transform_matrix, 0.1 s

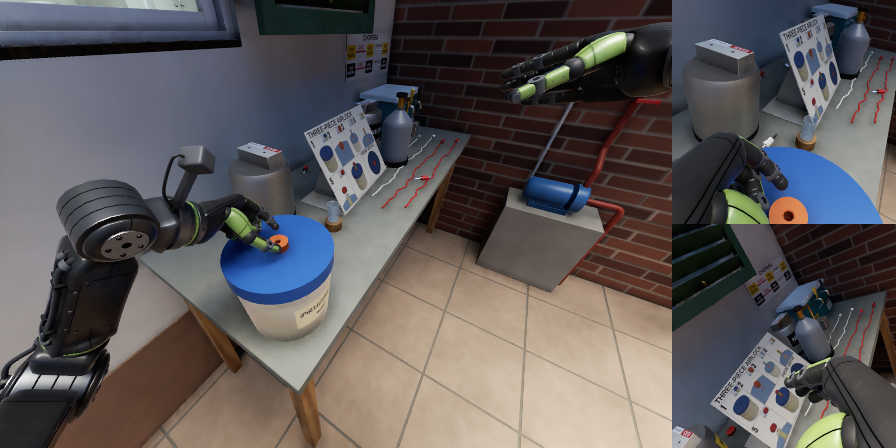R 469 -290 451, 44 79 -43, 88 -47 3, 96, tips 15 -12 123, 21 106 124, 4 106 125, -13 107 122, -28 104 102. L 444 74 225, 9 -66 -74, -99 -14 0, 29, tips 15 -17 124, 15 -77 125, 6 -44 74, -10 -40 65, -21 -39 58. Base. Head -5 38. Camera 107 -9 510, 78 -7 -62, -9 -100 0
right matrix: 0.177 0.880 0.440 0.469 0.391 -0.473 0.789 -0.290 0.903 0.032 -0.428 0.451; gripper: 0.096; thumb: 0.015 -0.012 0.123; index: 0.021 0.106 0.124; middle: 0.004 0.106 0.125; ring: -0.013 0.107 0.122; little: -0.028 0.104 0.102
left matrix: 0.108 -0.990 0.092 0.444 -0.735 -0.141 -0.663 0.074 0.670 0.004 -0.743 0.225; gripper: 0.029; thumb: 0.015 -0.017 0.124; index: 0.015 -0.077 0.125; middle: 0.006 -0.044 0.074; ring: -0.010 -0.040 0.065; little: -0.021 -0.039 0.058
base: 0.000 0.000 0.000
head: -0.088 0.669

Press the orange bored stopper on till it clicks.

left matrix: 0.106 -0.990 0.091 0.429 -0.735 -0.140 -0.664 0.071 0.670 0.004 -0.743 0.225; little: -0.021 -0.039 0.059
